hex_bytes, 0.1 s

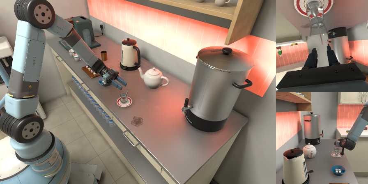R -101 615 822, 77 32 -55, 58 0 81, 33. Camera 1608, -1 63 78, 100 1 0

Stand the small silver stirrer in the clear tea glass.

71B80476380089580038E
